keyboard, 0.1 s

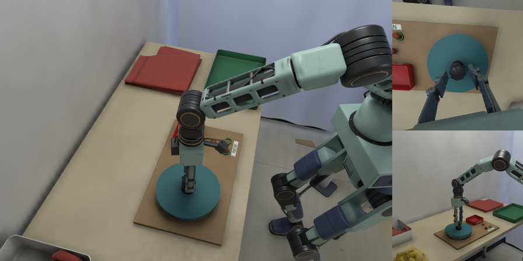R 17 780 505, 0 100 0, 8 0 -100, 56. Base. Camera 900, 4 75 66, 100 -5 0

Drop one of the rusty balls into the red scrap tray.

> d3 r6 w3 x25
